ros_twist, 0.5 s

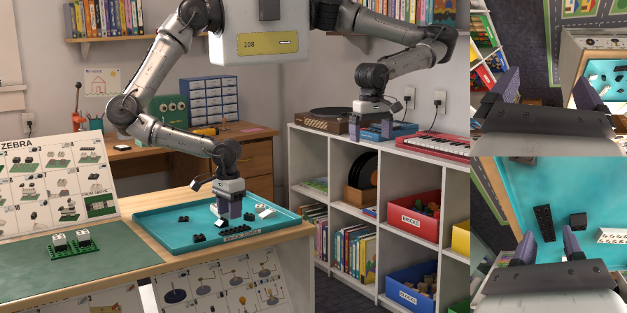R 330 -227 848, 0 0 -100, -96 -29 0, 46. L 393 192 1040, 0 0 -100, 0 -100 0, 94. Base. Camera 1779 -664 1379, -93 29 -24, 31 95 -4

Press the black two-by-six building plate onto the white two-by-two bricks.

right_twist: {linear: {x: 0.004, y: 0.022, z: -0.016}, angular: {x: 0.00, y: 0.00, z: 0.03}}
right_gripper: {position: 0.046}
left_twist: {linear: {x: 0.000, y: 0.000, z: 0.000}, angular: {x: 0.00, y: 0.00, z: 0.00}}
left_gripper: {position: 0.094}
cmd_vel: {linear: {x: 0.000, y: 0.000}, angular: {z: 0.000}}
